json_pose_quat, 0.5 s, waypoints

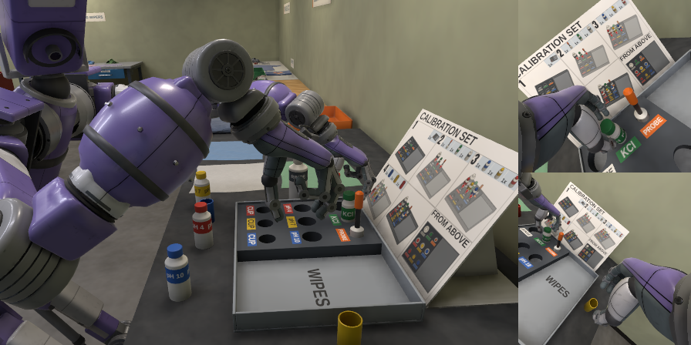R 561 -324 233, 0 0 -100, 99 17 0, 44, tips 15 17 124, 24 76 125, 6 76 125, -10 40 66. L 726 14 102, 1 -2 -100, -99 17 -1, 44, tips 14 -17 125, 24 -76 126, 6 -76 125, -10 -41 63. Base. Camera 493 -816 480, 3 93 -36, 100 -4 -3
{"right": {"position": [0.561, -0.324, 0.233], "rotation": [0.000, 0.644, 0.765, -0.001], "gripper": 0.044, "thumb": [0.015, 0.017, 0.124], "index": [0.024, 0.076, 0.125], "middle": [0.006, 0.076, 0.125], "ring": [-0.010, 0.040, 0.066]}, "left": {"position": [0.726, 0.014, 0.102], "rotation": [0.004, 0.645, -0.764, 0.009], "gripper": 0.044, "thumb": [0.014, -0.017, 0.125], "index": [0.024, -0.076, 0.126], "middle": [0.006, -0.076, 0.125], "ring": [-0.010, -0.041, 0.063]}, "base": [0.000, 0.000, 0.000]}

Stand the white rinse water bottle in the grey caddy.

{"right": {"position": [0.561, -0.323, 0.234], "rotation": [0.000, 0.641, 0.768, -0.001], "gripper": 0.043, "index": [0.024, 0.075, 0.125], "middle": [0.006, 0.077, 0.125]}, "left": {"position": [0.726, 0.014, 0.111], "rotation": [0.001, 0.645, -0.764, 0.001], "gripper": 0.045, "thumb": [0.015, -0.017, 0.125], "middle": [0.007, -0.076, 0.125], "ring": [-0.010, -0.040, 0.066]}}
